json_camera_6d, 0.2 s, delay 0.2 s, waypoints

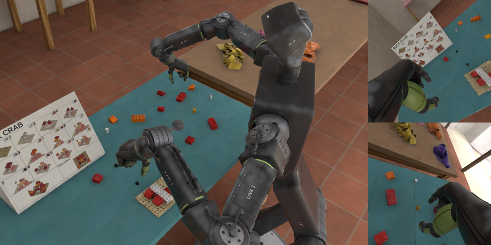R -24 -201 1722, -3 76 65, 93 -22 30, 29, tips 15 16 124, 15 77 125, 7 44 74, -10 40 66, -21 39 59. L -142 136 1104, -3 75 66, 75 45 -49, 22, tips 15 -21 124, 15 -73 125, 6 -44 74, -10 -40 66, -22 -40 59. Base. Camera 1164, 4 -76 -65
{"right": {"position": [-0.024, -0.201, 1.722], "rotation": [-0.369, -0.615, 0.697, 0.929, -0.219, 0.299], "gripper": 0.029, "thumb": [0.015, 0.016, 0.124], "index": [0.015, 0.077, 0.125], "middle": [0.007, 0.044, 0.074], "ring": [-0.010, 0.040, 0.066], "little": [-0.021, 0.039, 0.059]}, "left": {"position": [-0.142, 0.136, 1.104], "rotation": [0.664, -0.474, 0.579, 0.747, 0.454, -0.485], "gripper": 0.022, "thumb": [0.015, -0.021, 0.124], "index": [0.015, -0.073, 0.125], "middle": [0.006, -0.044, 0.074], "ring": [-0.010, -0.040, 0.066], "little": [-0.022, -0.040, 0.059]}, "base": [0.000, 0.000, 0.000]}

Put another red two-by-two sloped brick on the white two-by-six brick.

{"right": {"position": [-0.036, -0.200, 1.747], "rotation": [-0.657, -0.513, 0.552, 0.752, -0.409, 0.516], "gripper": 0.029, "thumb": [0.015, 0.016, 0.124], "index": [0.015, 0.078, 0.125], "middle": [0.007, 0.044, 0.074], "ring": [-0.010, 0.041, 0.066], "little": [-0.021, 0.039, 0.060]}, "left": {"position": [-0.142, 0.137, 1.104], "rotation": [0.663, -0.474, 0.580, 0.748, 0.452, -0.486], "gripper": 0.023, "thumb": [0.015, -0.022, 0.124], "index": [0.015, -0.073, 0.125], "middle": [0.006, -0.044, 0.074], "ring": [-0.010, -0.040, 0.066], "little": [-0.021, -0.040, 0.059]}, "base": [0.000, 0.000, 0.001]}
